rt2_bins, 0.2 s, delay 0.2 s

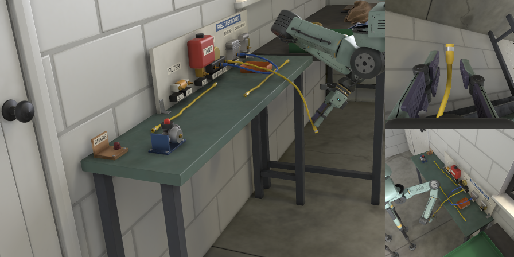R 458 -188 632, 54 40 -74, -43 89 17, 32. Base. Camera -22 1708 1361, 46 -82 -35, -88 -46 -9

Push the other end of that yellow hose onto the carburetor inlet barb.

0 132 131 123 128 129 129 187 128 128 128
